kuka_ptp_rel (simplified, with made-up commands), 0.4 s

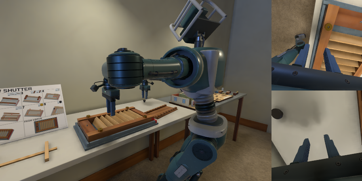R joints 66 40 -67 83 -109 94 145, 524 -244 89, -1 0 -100, -96 29 1, 37. L joints 83 88 -85 126 -92 88 -71, 330 370 162, 0 0 -100, 95 -32 0, 37. Torso joints 426. Base. Camera -134 777 388, 59 -78 -19, -80 -60 0

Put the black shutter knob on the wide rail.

R: PTP_REL {A1 2.51, A2 -1.99, A3 1.33, A4 -20.19, A5 -0.35, A6 -3.09, A7 -7.45}
